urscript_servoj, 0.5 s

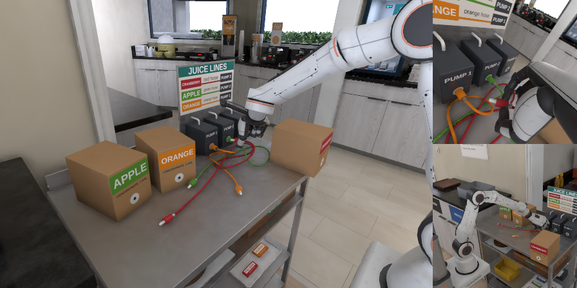R joints 10 19 107 -70 34 97, 708 -196 80, 27 1 -96, 45 -89 11, 3, tips 24 49 153, 29 82 156, 9 64 89, -15 61 79, -31 59 72. Torso joints 466. Base. Camera 172 521 504, 62 -66 -44, -72 -69 2
servoj([0.1784, 0.3302, 1.8615, -1.2175, 0.5966, 1.6888])
rq_move(249)
set_thumb([0.024, 0.049, 0.153])
set_index([0.029, 0.082, 0.156])
set_middle([0.009, 0.064, 0.089])
set_ring([-0.015, 0.061, 0.079])
set_little([-0.031, 0.059, 0.072])
set_torso([0.466])
set_base([0.000, 0.000, 0.0000])

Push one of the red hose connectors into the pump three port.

servoj([0.3214, 0.6207, 1.4536, -1.0716, 0.8271, 1.5755])
rq_move(255)
set_thumb([0.030, 0.071, 0.143])
set_index([0.030, 0.060, 0.143])
set_base([0.000, 0.000, 0.0002])
